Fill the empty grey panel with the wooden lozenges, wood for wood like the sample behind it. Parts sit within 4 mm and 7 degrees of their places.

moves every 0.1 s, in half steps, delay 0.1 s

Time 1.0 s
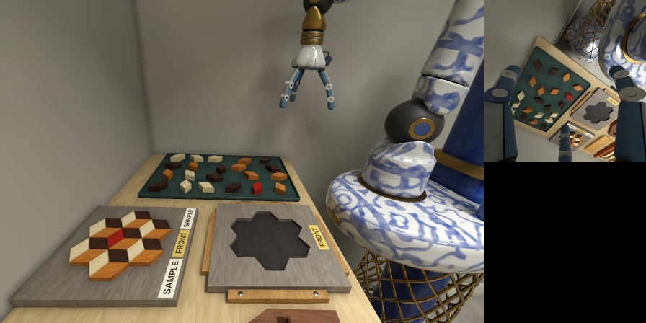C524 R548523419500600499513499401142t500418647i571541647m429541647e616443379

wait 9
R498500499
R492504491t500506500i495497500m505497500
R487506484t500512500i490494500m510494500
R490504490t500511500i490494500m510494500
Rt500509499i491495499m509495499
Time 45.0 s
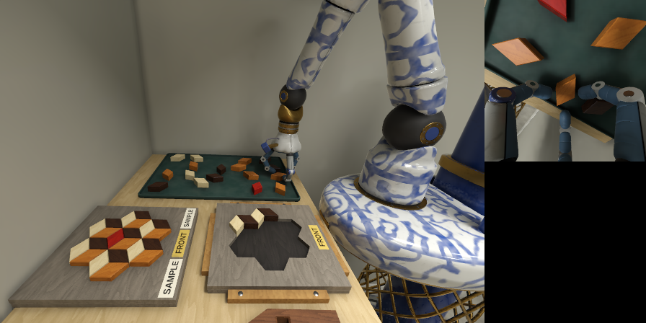C524 R539581410501600500485500599043t500470632i525515632m475515632e565449376

hold
Rt500504500i498498500m502499500
Rt500506500i496497500m504498500
hold
Rt500504500i496498500m504498500
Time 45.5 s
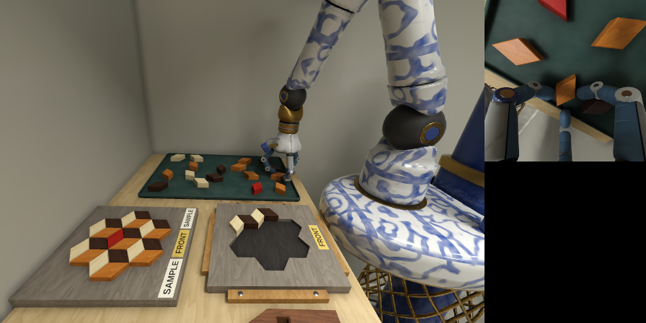C524 R539581410501600500485500599036t500475632i523513632m477513632e565449376

Ri496498500m504498500
Rt500502500i496498500m504498500
Rt500499499i499499499m501499499
Rt500501498i497497497m503498498
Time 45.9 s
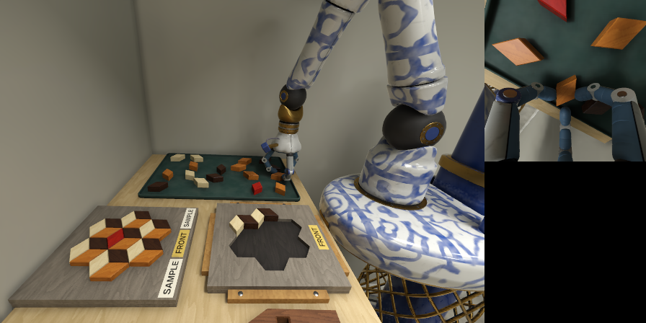C524 R539581410501600500485500599029t500477633i520512633m481511632e565449376

R500498500
R500482500t500504499i496496498m503498498
R500466500m502499499
R500456497
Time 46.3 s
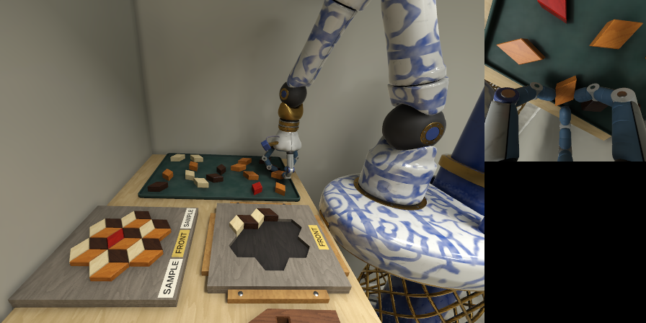C524 R539577410500600500485500599027t500476632i519512632m484509630e569448375

R496456492500498500500
R492468472500494500500
R486480447500490500500
R481490415500484500500
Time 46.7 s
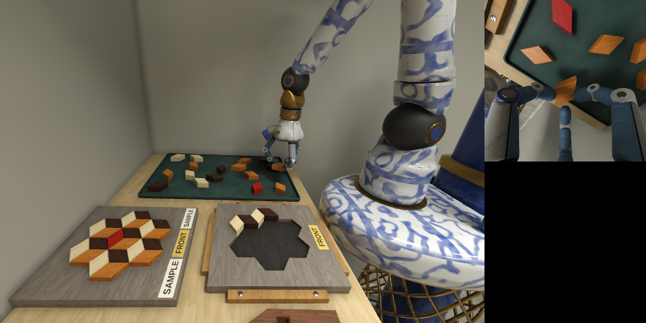C524 R537570406500600500482500598027t500477632i519512632m484509630e577445374

R479496390500480500500
R479500377500480500500
R484500368498478499500i497494498
R490500363497478500500
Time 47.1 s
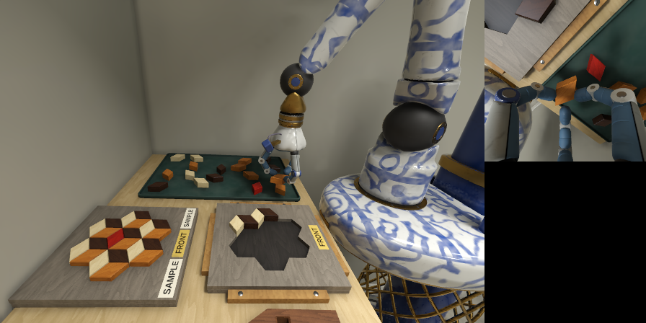C524 R533569382501600501467499595026t500477632i519512632m485509630e583444371

R496500363496478502500
R500502364497476500500
R505506370497476500500
R510510384497480500500
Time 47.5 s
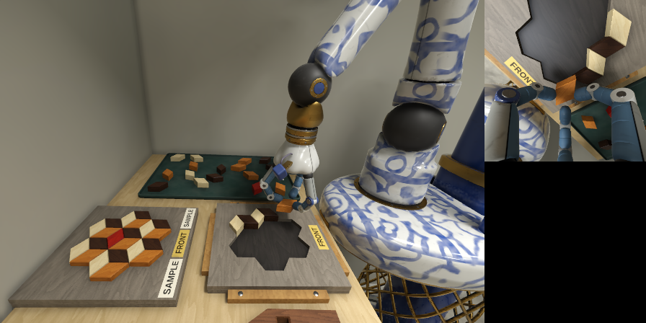C524 R533570353500600502451499587027t500477633i519512633m485509630e583444364

R512512404496484499500
R508510434496488499500
R504508460497492500500
R502504481
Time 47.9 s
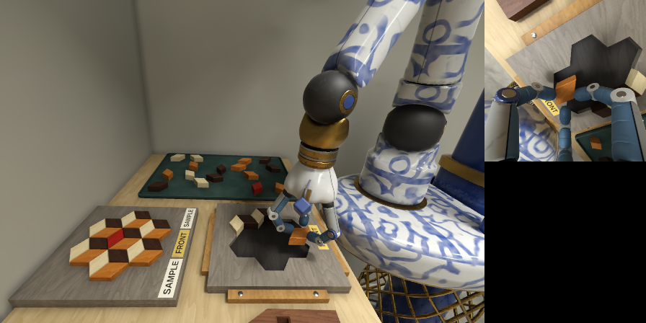C524 R535572335500600501442500581027t500477633i519512633m485509630e581446356

hold
hold
hold
R500510503498504496500
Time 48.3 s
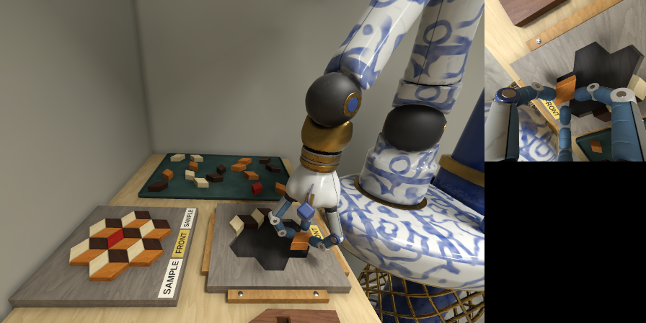C524 R535572333500600500441500581027t500477633i519512633m485509630e580446355

R502518504498506493500
R500522503499504494500
R500520503
R500516500
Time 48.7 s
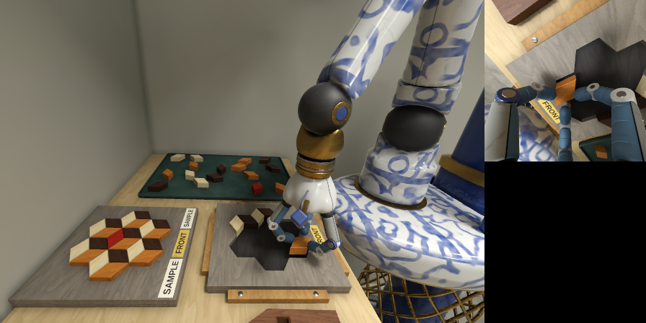C524 R535576334504600499444503583027t500477633i519512633m485509630e577447353

R500512500
R501508498
R504506498
hold
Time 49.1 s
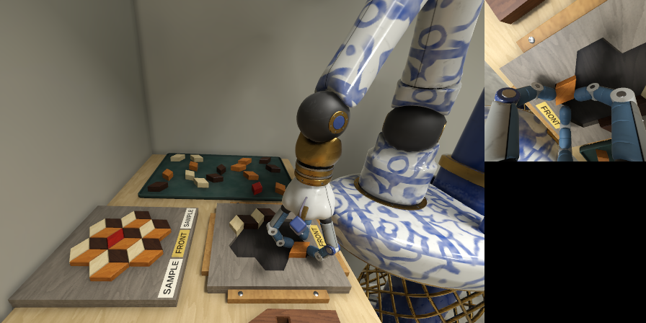C524 R535579333504600499444503583027t500477633i519512633m485509630e575449351

hold
Rt500503498i498496498
Rt500501499i499499499
Rt500499500i501500500
Rt500498500i501501500m499501500
Rt500497500i502501500m498501500
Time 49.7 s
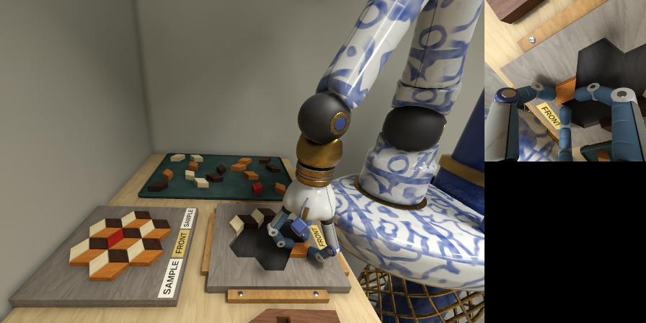C524 R536579333504600499444503583027t500476633i520512633m485509630e575449351

Rt500497500i502502500m497502500
Rt500495500i505503500m493504501
Ri504502500m493504502
Rt500498500m494503502
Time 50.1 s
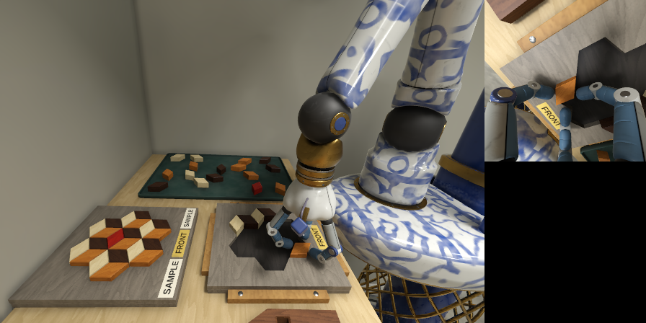C524 R536579333504600499444503583037t500472633i523514633m480512630e575449351

hold
R500496500m498501501
R500484500
R497470503
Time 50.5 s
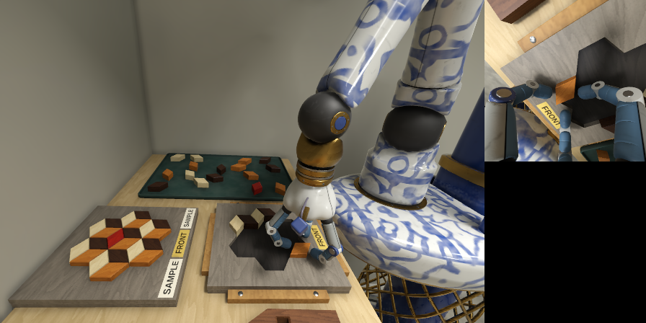C524 R536578333504600499444503583042t500470633i525515633m476514632e575449351

R492462516
R482462534
R468474562500502500500
R456488583502502501500
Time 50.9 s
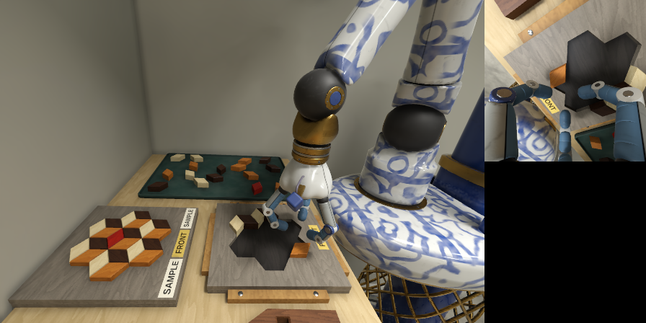C524 R532570341504600499444503583042t500470633i525515633m475514632e579446358

R447496599
R445500605e468508507
R444500609502502501500e461510507
R443500611
